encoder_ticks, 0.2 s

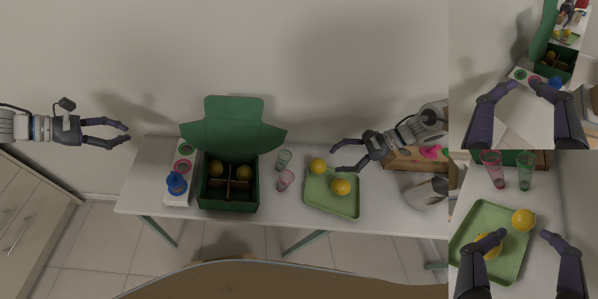R joints 70 57 -109 47 -43 53 106, 400 -447 945, 15 62 -77, 98 -21 2, 57, tips 0 -37 146, 0 37 147. L joints 49 51 -41 87 -62 16 134, 475 215 1107, 29 -79 -54, -94 -34 -1, 18, tips 0 18 146, 0 -17 147. Torso joints 656. Base. Head -8 54. Camera 88 -11 1516, 58 -8 -81, -14 -99 0
2844,2693,803,2586,1561,2656,3258,57,0,-37,146,0,37,147,2601,2630,1582,3043,1338,2229,3575,18,0,18,146,0,-17,147,656,0,0,2048,1958,2662

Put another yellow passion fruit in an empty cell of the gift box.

2802,2675,838,2586,1587,2628,3271,63,0,-40,146,0,40,147,2601,2630,1581,3043,1338,2229,3575,19,0,18,146,0,-18,147,656,0,0,2048,1959,2662
